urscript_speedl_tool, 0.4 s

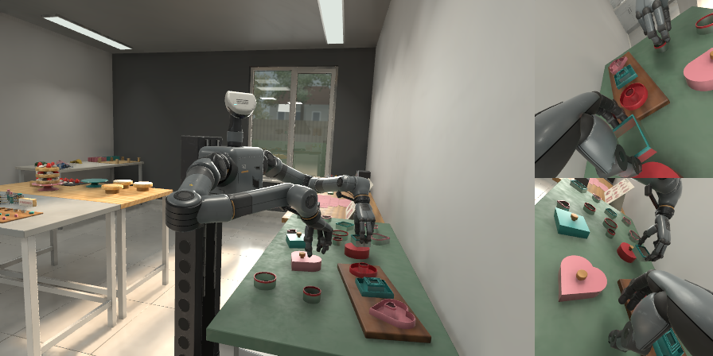R 180 370 1018, 0 100 1, 72 0 69, 43, tips 17 17 123, 26 76 124, 6 77 124, -13 40 67. L 394 377 1218, 0 100 0, -6 0 100, 58, tips 17 -9 124, 27 -84 125, 6 -84 125, -14 -43 58. Base. Camera 481, 1 13 99, 100 -5 0

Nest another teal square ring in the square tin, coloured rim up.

speedl(in_tool([0.000, 0.000, 0.000, 0.00, 0.00, 0.00]), a=5) # right
rq_move(141) # right
set_thumb([0.000, 0.000, 0.000]) # right
set_index([0.000, 0.000, 0.000]) # right
set_middle([0.000, 0.000, 0.000]) # right
set_ring([0.000, 0.000, 0.000]) # right
speedl(in_tool([0.033, -0.282, 0.003, -0.01, 0.00, 0.13]), a=5) # left
rq_move(141) # left
set_thumb([0.002, -0.003, -0.002]) # left
set_index([0.000, 0.002, 0.000]) # left
set_middle([0.000, 0.000, 0.000]) # left
set_ring([0.000, 0.000, -0.003]) # left
set_base([0.000, 0.000, 0.000])
